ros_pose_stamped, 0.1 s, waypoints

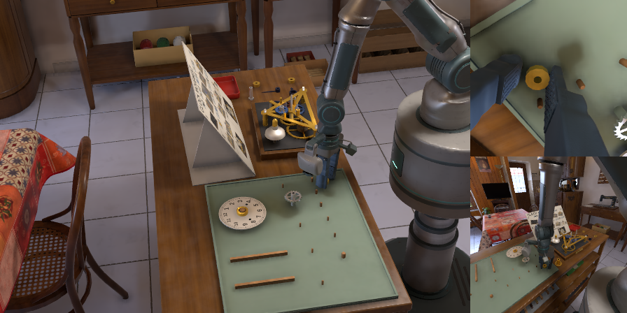R 403 159 20, 6 9 -99, 56 82 10, 31. Base. Camera 554 1607 1242, 5 -79 -61, -100 -3 -5
pose: {position: {x: 0.4031, y: 0.1589, z: 0.0199}, orientation: {x: 0.292, y: 0.955, z: 0.049, w: 0.015}}
gripper: {position: 0.0311}
base: {forward: 0.0000, left: 0.0000, turn_left: 0.000}

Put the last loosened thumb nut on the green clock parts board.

pose: {position: {x: 0.4045, y: 0.1620, z: 0.0366}, orientation: {x: 0.291, y: 0.955, z: 0.049, w: 0.013}}
base: {forward: 0.0004, left: 0.0008, turn_left: 0.000}
